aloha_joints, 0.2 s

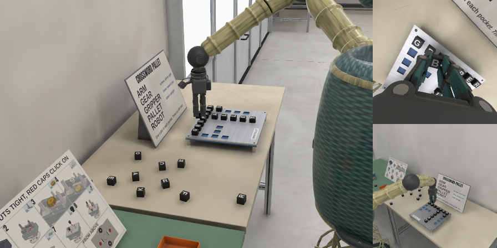R joints 129 36 35 104 -62 -57 11, 744 -235 121, 0 1 -100, 56 -83 -1, 24. Torso joints 633. Base. Camera -72 1139 833, 49 -76 -43, -85 -52 -4
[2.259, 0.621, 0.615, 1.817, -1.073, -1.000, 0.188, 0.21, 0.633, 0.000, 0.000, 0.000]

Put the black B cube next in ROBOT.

[2.307, 0.706, 0.550, 1.833, -1.090, -1.010, 0.199, 0.01, 0.632, 0.000, 0.000, 0.000]
